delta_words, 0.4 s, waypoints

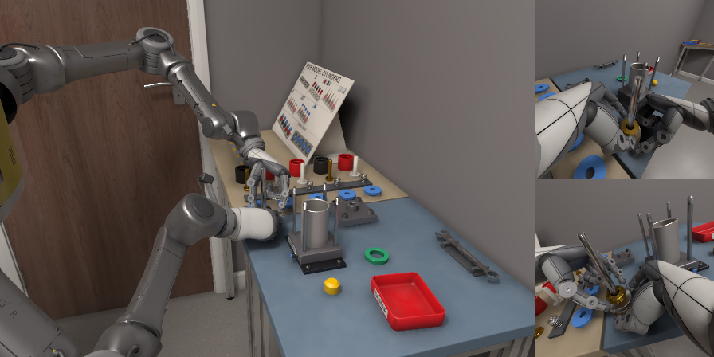R -17 484 810, 12 59 80, 99 0 -15, 27, tips 14 20 134, 17 77 135, 7 48 68, -11 47 60. L -12 450 821, -17 79 -59, -95 1 30, 25, tips 14 -22 134, 16 -80 136, 7 -47 80, -11 -43 71. Base. Camera 500, -1 42 91, 100 2 0

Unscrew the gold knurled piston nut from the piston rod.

R down 2 tipaway 0 close 15t506526494i503475493m500500500r500499500 L left 1 near 3 tipaway 1 cw 23t500500500i500500500m500500500r500500500 B500500500
